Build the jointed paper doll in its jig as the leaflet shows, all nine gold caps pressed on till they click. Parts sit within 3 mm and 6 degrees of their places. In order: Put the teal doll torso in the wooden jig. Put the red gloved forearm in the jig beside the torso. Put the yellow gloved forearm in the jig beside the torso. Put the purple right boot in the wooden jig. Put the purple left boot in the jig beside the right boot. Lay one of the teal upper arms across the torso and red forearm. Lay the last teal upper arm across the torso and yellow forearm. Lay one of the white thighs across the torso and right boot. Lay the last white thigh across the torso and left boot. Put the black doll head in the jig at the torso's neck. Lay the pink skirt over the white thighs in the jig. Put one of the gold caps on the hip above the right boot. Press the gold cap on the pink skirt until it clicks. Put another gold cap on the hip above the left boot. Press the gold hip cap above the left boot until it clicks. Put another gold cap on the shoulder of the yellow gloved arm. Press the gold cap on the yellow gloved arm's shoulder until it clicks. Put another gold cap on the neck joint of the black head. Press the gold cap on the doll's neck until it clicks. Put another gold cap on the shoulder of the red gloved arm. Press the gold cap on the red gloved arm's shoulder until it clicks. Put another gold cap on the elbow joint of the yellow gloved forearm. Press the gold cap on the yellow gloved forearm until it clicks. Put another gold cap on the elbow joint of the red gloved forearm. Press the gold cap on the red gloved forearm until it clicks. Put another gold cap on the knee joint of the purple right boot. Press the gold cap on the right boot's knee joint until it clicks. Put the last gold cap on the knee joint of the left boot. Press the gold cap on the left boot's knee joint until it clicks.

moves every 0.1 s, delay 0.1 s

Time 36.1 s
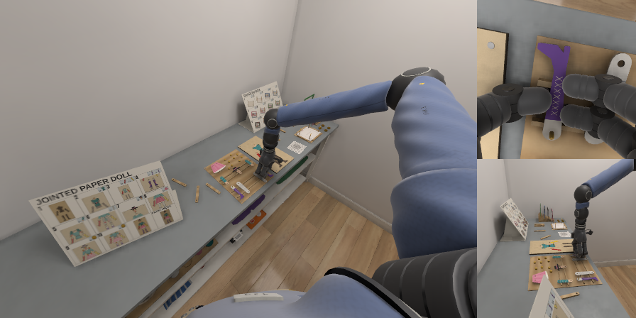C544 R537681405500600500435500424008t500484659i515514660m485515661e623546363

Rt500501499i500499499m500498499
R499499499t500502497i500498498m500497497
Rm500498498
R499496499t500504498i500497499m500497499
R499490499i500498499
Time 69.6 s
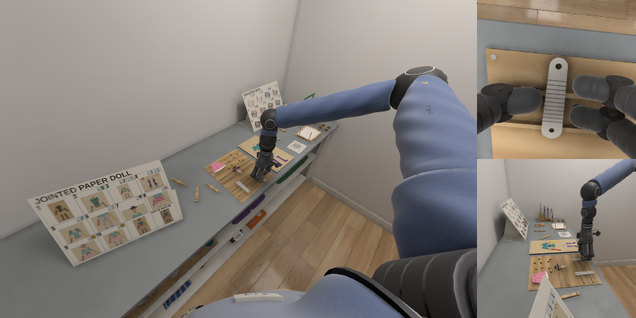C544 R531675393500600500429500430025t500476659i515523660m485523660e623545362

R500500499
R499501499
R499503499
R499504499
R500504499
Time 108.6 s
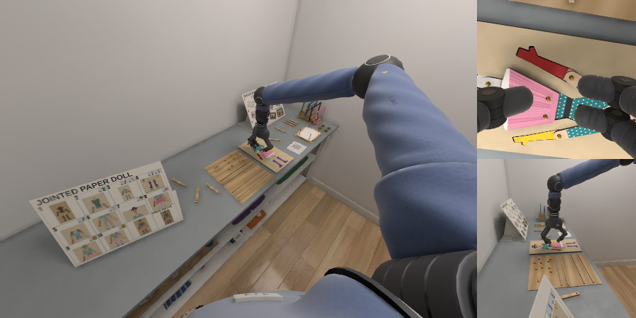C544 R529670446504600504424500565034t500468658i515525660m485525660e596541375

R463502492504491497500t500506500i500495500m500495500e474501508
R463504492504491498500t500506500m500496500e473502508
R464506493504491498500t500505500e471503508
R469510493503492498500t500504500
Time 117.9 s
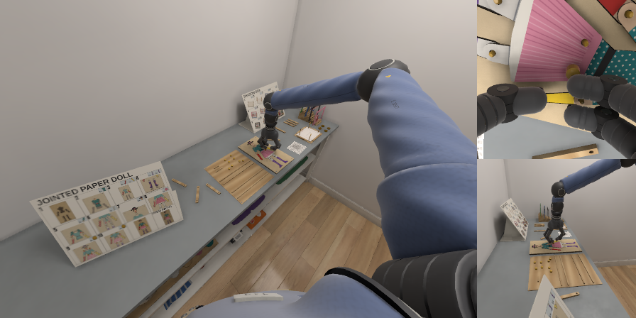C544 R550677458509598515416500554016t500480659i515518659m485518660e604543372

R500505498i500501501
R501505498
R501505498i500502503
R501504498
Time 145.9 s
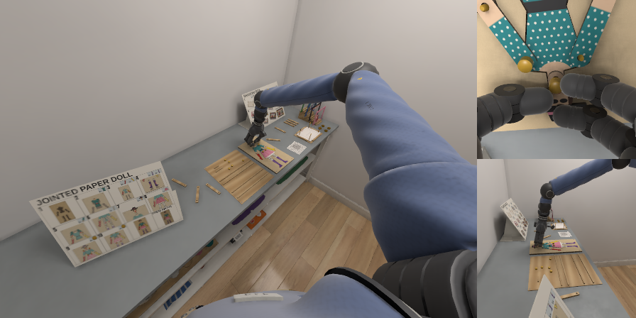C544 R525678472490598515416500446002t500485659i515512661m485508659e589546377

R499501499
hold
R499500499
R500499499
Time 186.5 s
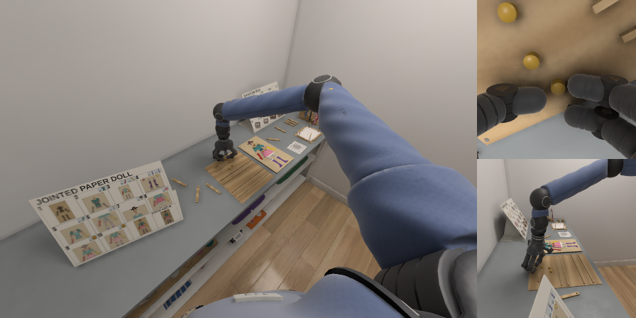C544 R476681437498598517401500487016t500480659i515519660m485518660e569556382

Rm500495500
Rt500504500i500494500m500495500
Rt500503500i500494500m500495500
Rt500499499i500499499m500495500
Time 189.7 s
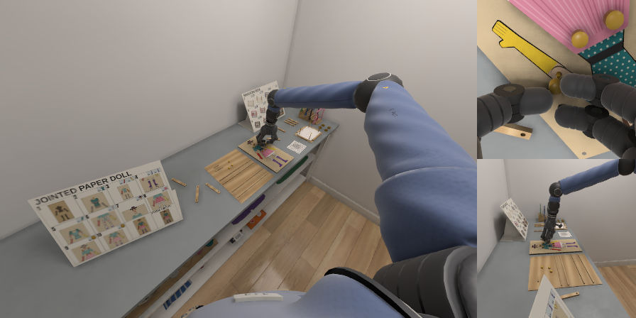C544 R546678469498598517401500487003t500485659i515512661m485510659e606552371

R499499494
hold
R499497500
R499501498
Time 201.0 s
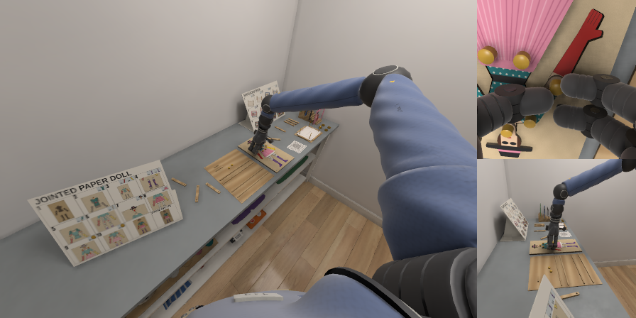C544 R528678451487598512432500426002t500486659i515513661m485508659e608547371

hold
Rt500502499
Rt500501500i500498499
Rt500499500i500501500m500501500
Rt500498500i500502500m500502500
Rt500496500i500504500m500504500
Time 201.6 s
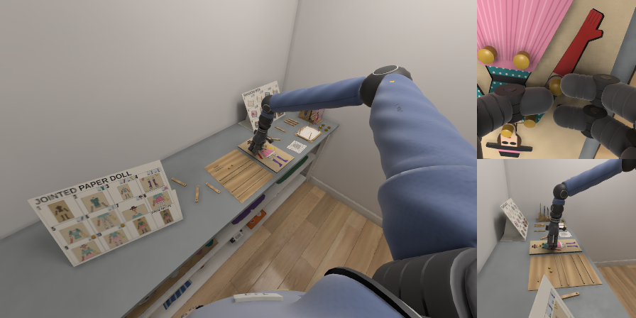C544 R528678451487598512432500426003t500485659i515513660m485508659e608547371

Rt500495500i500506500m500509500
hold
Rm500506501
Ri500501500
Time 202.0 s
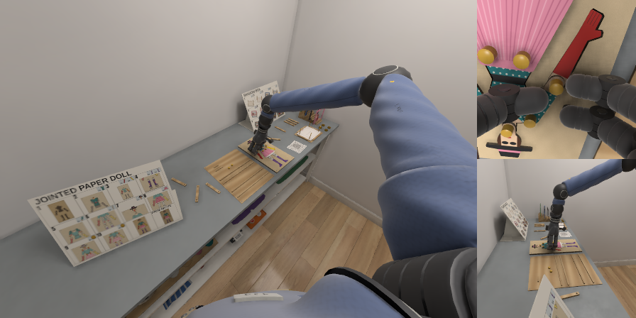C544 R528678451487598512432500426015t500480659i515518661m485516659e608547371

hold
hold
R500495499
R500492499
R499492499
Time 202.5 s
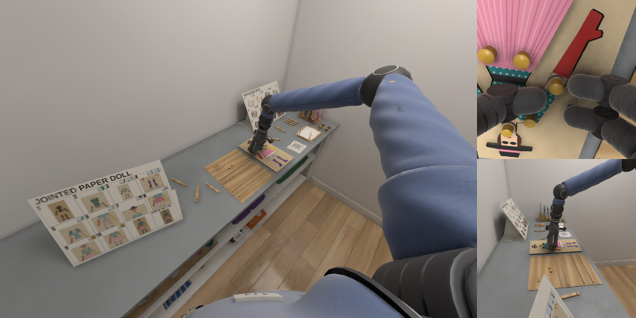C544 R528677451487598512432500426016t500480659i515519661m485518660e608546370

R499493500
R499495503
R500497506
R500499507
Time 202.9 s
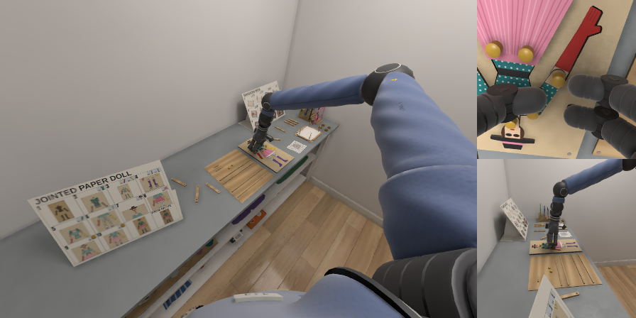C544 R528675453487598512432500426016t500480659i515519661m485518660e607546371

R499499508
R499499506
R499500502
R500502500
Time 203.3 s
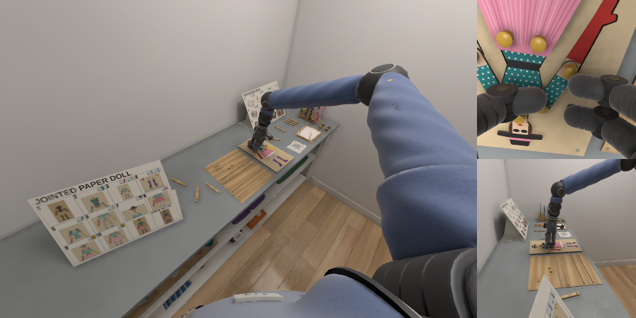C544 R528675456487598512433500426016t500480659i515519661m485518660e606546371

R500502500
R500503499
R500504499
R500505499
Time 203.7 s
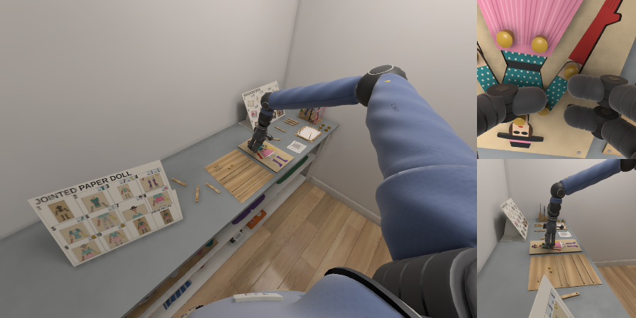C544 R528676456487598512433500426016t500480659i515518659m485518660e605547372

R500505500
R500504500i500501503
Re497502501
Ri500501504
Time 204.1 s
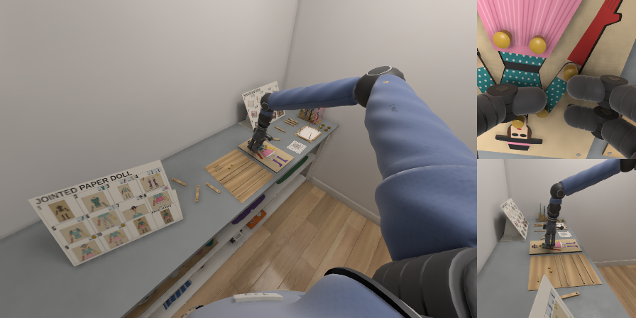C544 R528677456487599511432500426016t500480659i515518658m485518660e605548372

Ri500502505
R501503499
R501498499i500502505
R500492499i500502505
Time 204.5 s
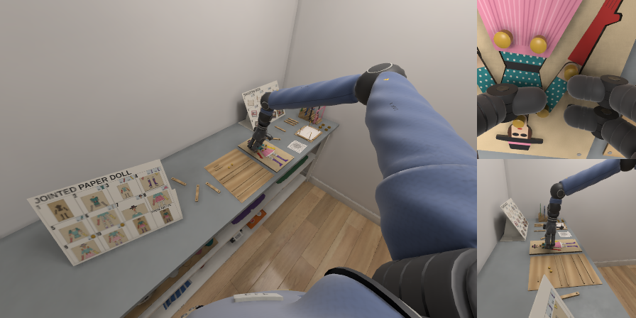C544 R528676457487599511432500426016t500480659i515518658m485518660e604546373

R500489499i500502504
R498488498i500501501
R491490491500504500500i500499498
R481494483500509500500i500498497
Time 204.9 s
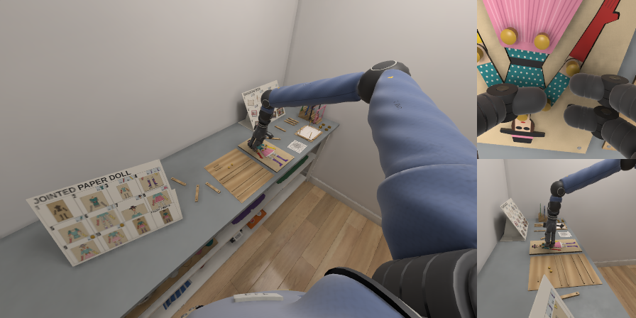C544 R528673456487598512432500426017t500480659i515520663m485518660e605544371

R471497475500517500500
R463498469500525500500e486504506
R459498466500529500500
R458499466500530499500
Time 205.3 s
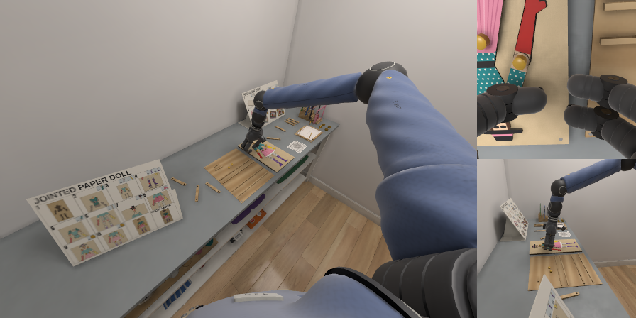C544 R514672445491598515413500450016t500480659i515518660m485518660e601545373

R459501466500530500500
R458502466500529500500
R463504469499527500500e467510510
R467505473500524500500e467508509
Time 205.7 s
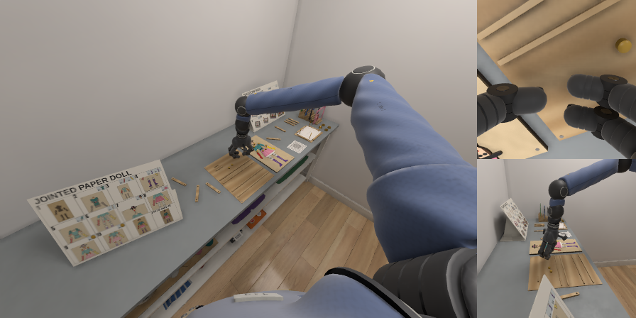C544 R497673431499598518400500492016t500480659i515518660m485518660e588549378

R476506480500516500500
R485507488500508500500
R495505494
R498501497
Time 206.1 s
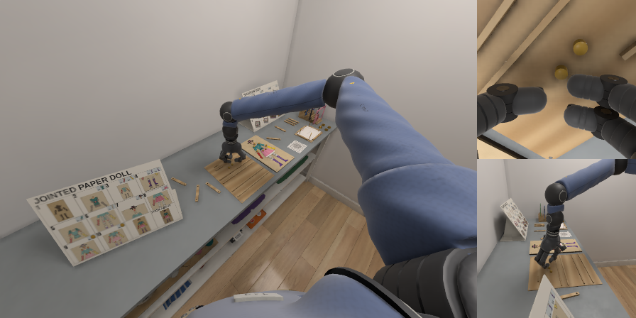C544 R489675424502598518401500513016t500480659i515518660m485518660e582551380

hold
hold
R499501499
R499505499
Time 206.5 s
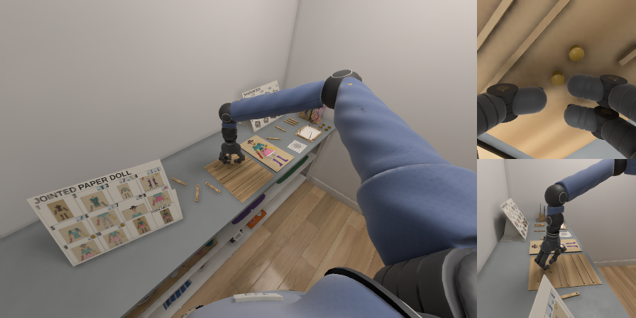C544 R488676424502598517401500513016t500480659i515518660m485518660e581552380

R499507499
R499506499
R500503498e497500501
R500500498e498499501
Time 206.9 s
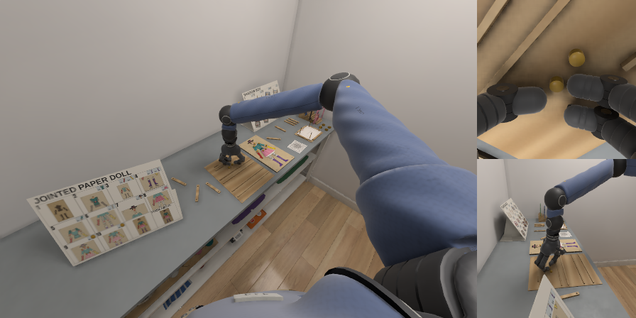C544 R488680424502598517401500513016t500480659i515518660m485518660e581554380

R499498499500500500500e500503500
Re499505501
hold
hold
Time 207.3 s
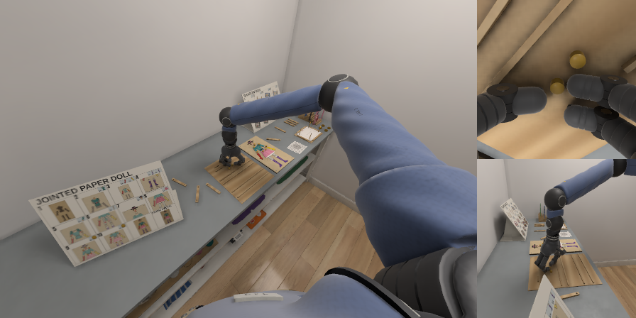C544 R488681424502599517401500513016t500480659i515518660m485518660e580555380

Rt500504500i500495500m500496500
Rt500505500m500495500
Rt500505500i500495500m500495500
Rt500504500i500495500m500495500
Rt500504500i500495500m500495500
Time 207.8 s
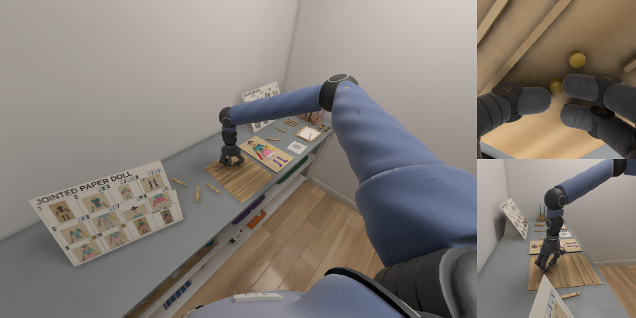C544 R488681424502599517401500513006t500485659i515513660m485513660e580555380

Rt500499500i500499500m500495500
Rt500500499i500498499m500500499
Rt500502498i500497498m500500499
Rt500503498m500500499
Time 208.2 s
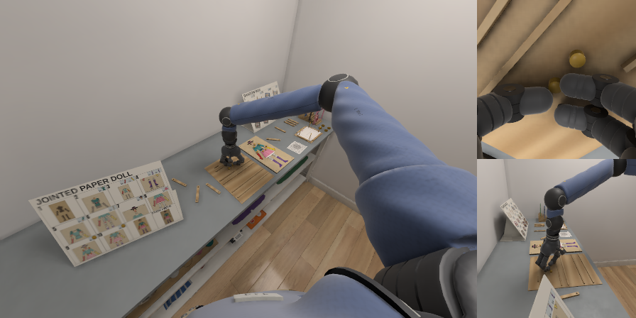C544 R488681424502599517401500513004t500485659i515512661m485510659e580555380

R500495499t500504498
R501491499500499500500
R509485502500497500500i500496498
R521482506500493500500m500499500
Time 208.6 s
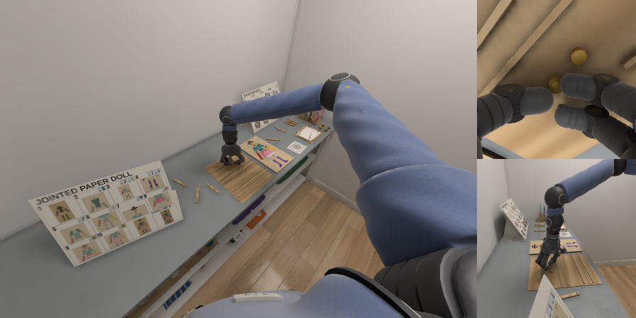C544 R489679424502599517401500512003t500486659i515513661m485509659e581554380

R537483512500487500500
R551486517500481500500e546488486
R557491519500479500500e549489483
R557493520500478500500e546492482
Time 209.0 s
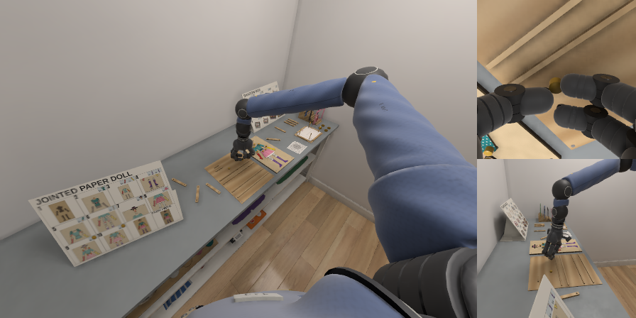C544 R507673430498598517401500490002t500486659i515513661m485509659e596549375

R557496519500478500500
R556497519500478500500
R557500519500478499500e535498482
R557502519500479499500e529499484
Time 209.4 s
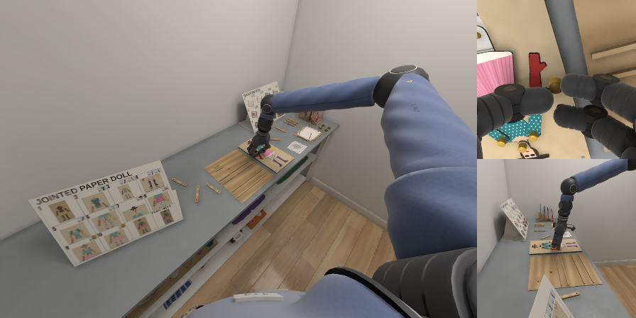C544 R534672440492599515411500454002t500486659i515513661m485508659e619545365

R552504518500481500500e524500486
R544506515500483500500
R531507510501489500500
R517507505501495500500
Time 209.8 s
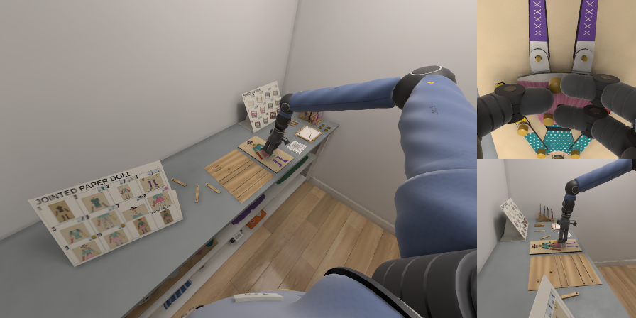C544 R553675446488598513425499434002t500486659i515513661m485508659e627545360

R507504501
R502500500
R500498499500500499500
hold
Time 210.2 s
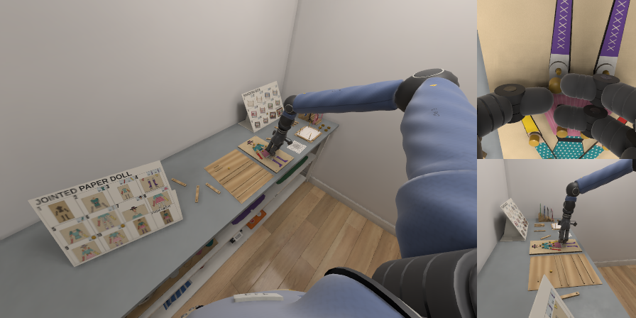C544 R556677447488599513426500432002t500486659i515513661m485508659e628546359

hold
hold
R500499497
R501499495
R502499493
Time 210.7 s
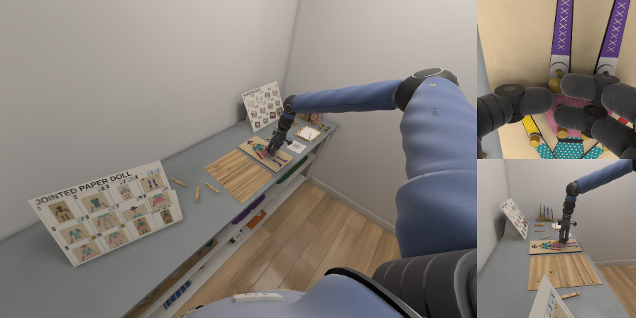C544 R556677447489599513426500432002t500486659i515513661m485508659e628546359

R502499495
R501499497
R499500498
R499501499
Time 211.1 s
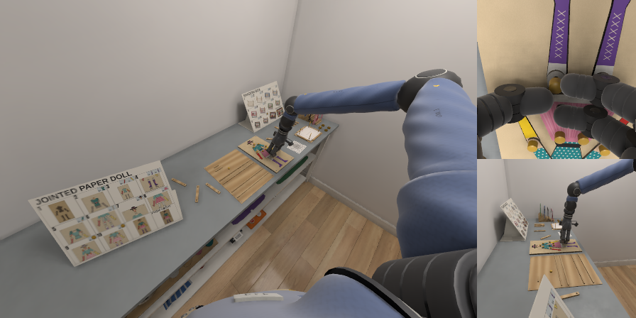C544 R557677445489599513426500432002t500486659i515513661m485508659e629546358

hold
R500500499
hold
R499499499
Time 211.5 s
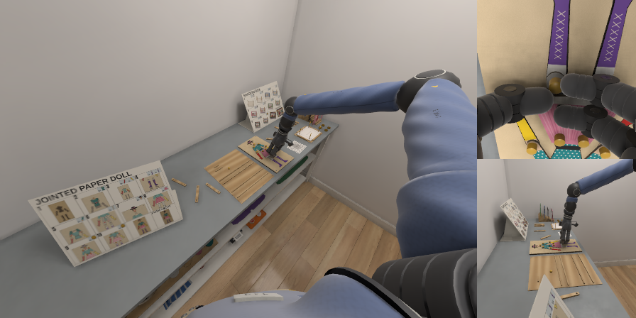C544 R557678445489599513426500432002t500486659i515513661m485508659e629547359

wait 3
Rt500501499i500497499
Rt500501500i500499500
Rt500499500i500501500m500502500
Rt500497500i500503500m500503500
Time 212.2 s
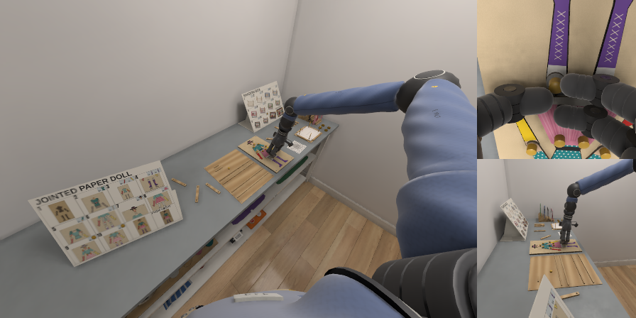C544 R557678445489599513426500432003t500485659i515512661m485508659e629547359

Rt500495500i500505500m500505500
Rt500495500i500506500m500508501
hold
Ri500502499
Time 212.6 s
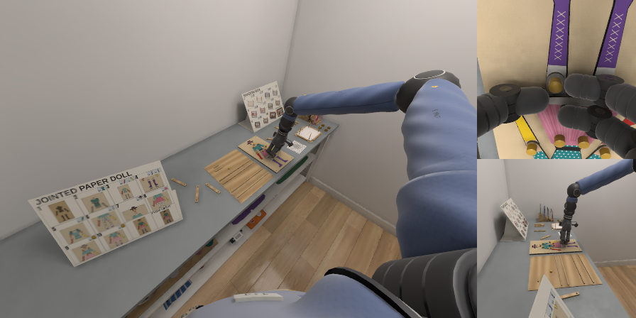C544 R557678445489599513426500432013t500480659i515518661m485515660e629547359

Rm500502500
hold
R500497499m500501500
R500494499
R499492499
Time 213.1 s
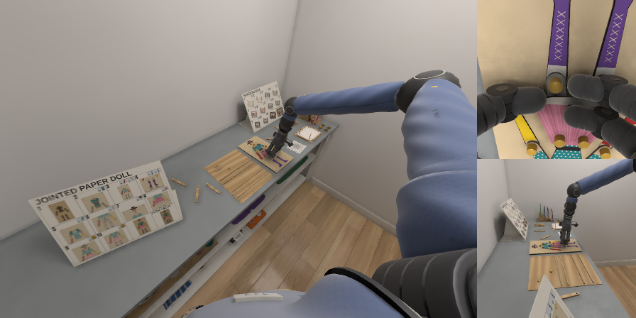C544 R557678445489599513426500432016t500479659i515519660m485518660e629547359

R499492499
R500494501
R501496504
R501498507
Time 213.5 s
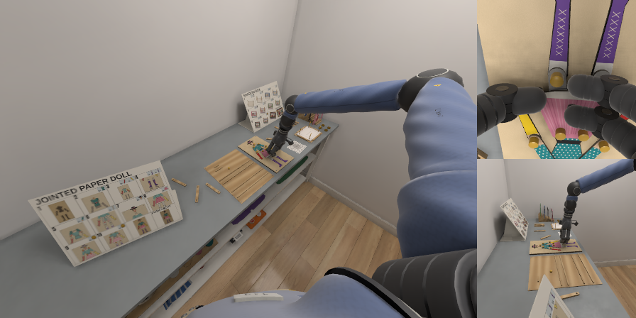C544 R557676446489599513426500432017t500479659i515519660m485518660e629546359

R501499508
R501499506
R500499504
R500500502
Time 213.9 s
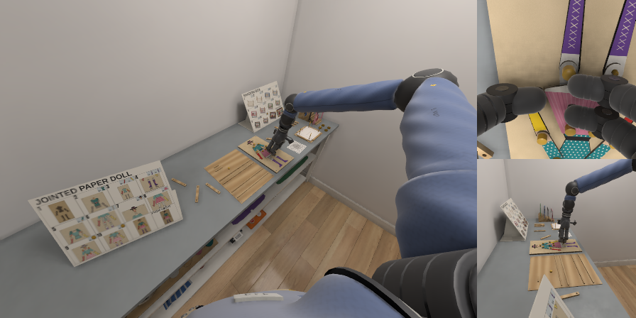C544 R558676449489599512426500432017t500479659i515519660m485518660e628546359

R500502500
R499503499
R499503498
R499504499
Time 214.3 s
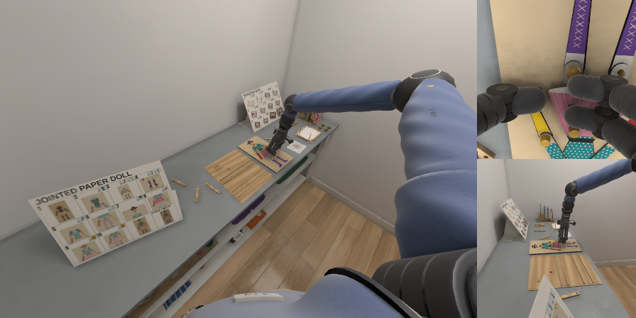C544 R558677450489599512426500432016t500479659i515518659m485518660e627547360

R500504499i500501502
R500505499
Ri500502504e497502502
hold
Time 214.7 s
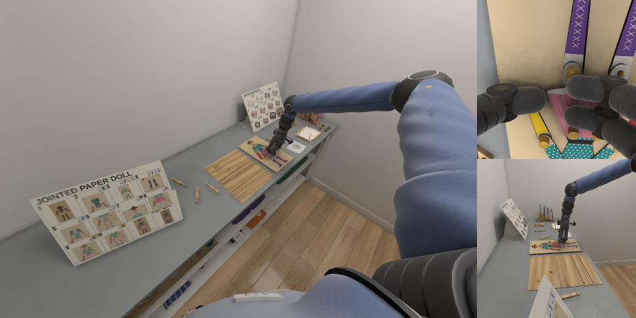C544 R558678450489599512426500432016t500479659i515517657m485518660e627547361

Ri500502505
Ri500503506
hold
Ri500504506
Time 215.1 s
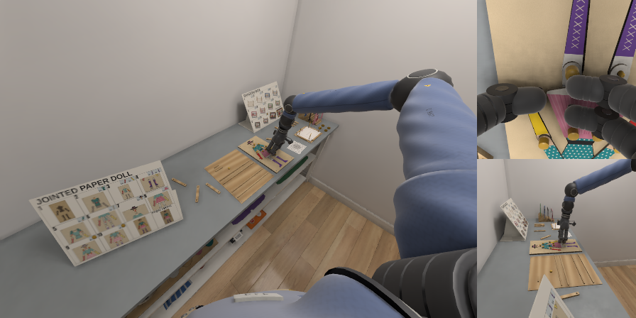C544 R558678450489599512426500432016t500479659i515517658m485518660e626547361

R500500499i500504506
R500494499i500505506
R500490499
R499488499
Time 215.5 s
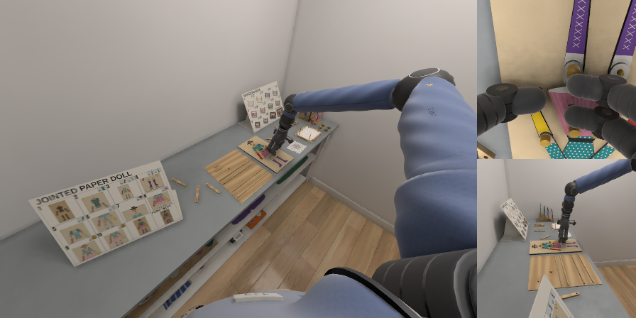C544 R558676450489599512426500432017t500479659i515519662m485518660e627546360

R492489495501501500500i500500499
R481493490501502500500i500498497
R467496485500505500500i500497497
R454497480500508500500i500498498e481502512
